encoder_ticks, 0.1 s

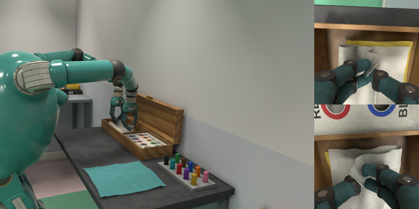R joints 112 17 -107 57 -63 67 55, 544 42 62, -1 1 -100, -100 -1 1, 0, tips 0 -6 146, 12 2 145, -12 3 146. L joints 107 56 -109 84 -72 62 44, 540 220 62, -1 0 -100, 100 0 -1, 0, tips 0 5 145, 12 -3 146, -12 -2 146. Torso joints 461. Base. Camera -86 -1373 508, 48 85 -19, 88 -48 6
3319,2246,835,2695,1328,2805,2673,0,0,-6,146,12,2,145,-12,3,146,3266,2681,806,3009,1225,2750,2545,0,0,5,145,12,-3,146,-12,-2,146,461,0,0,2048

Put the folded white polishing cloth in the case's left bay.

3317,2246,834,2692,1326,2802,2671,0,0,19,130,12,-15,136,-12,-14,137,3264,2678,807,3001,1225,2750,2541,0,0,-19,131,12,14,137,-12,15,136,461,0,0,2048
